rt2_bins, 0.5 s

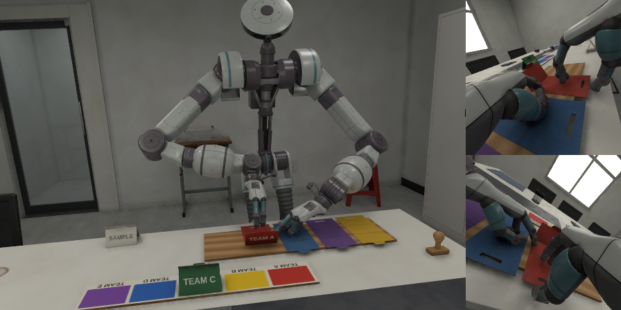R 428 -161 35, 22 -4 -98, 96 -20 22, 58, tips 21 19 153, 30 97 155, 6 97 155. L 500 -67 -6, -12 -43 -90, -57 77 -28, 0, tips 44 -96 117, 40 -136 150, 7 -50 81. Base. Camera 1549 -427 564, -97 15 -21, 16 99 -6

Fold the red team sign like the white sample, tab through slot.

0 130 127 124 129 132 124 131 128 128 128 128 128 128 128 128 128 125 129 128 128 128 128 255 128 128 128 129 128 128 128 128 128 128 128 128
